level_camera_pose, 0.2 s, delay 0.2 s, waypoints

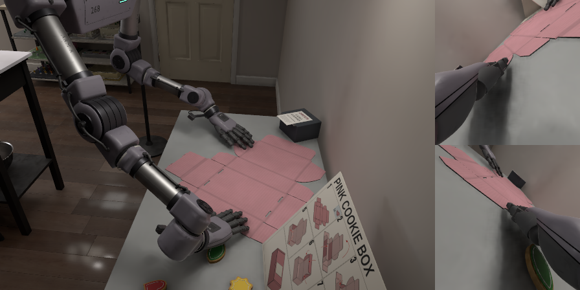R 7 743 614, 15 97 18, 60 -23 76, 33, tips 56 104 75, 31 146 94, 5 157 98, -20 146 96, -44 122 85. L 53 742 1087, 19 97 -14, -77 24 60, 31, tips 55 -104 74, 30 -144 97, 5 -156 99, -20 -146 96, -44 -122 85. Base. Camera 1506, 1 56 83, 100 -2 0
R502686404515597518560477576033t500500500i500500500m500500500r500500500l500500500 L513686522519597486423524560031t500500500i500500500m500500500r500500500l500500500 B500500500

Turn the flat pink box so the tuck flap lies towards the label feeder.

R498687405513598516561480577031i500498502m500495506r500498502 L509687524516598487423521560028t501500500i500500499m500504505r501501501
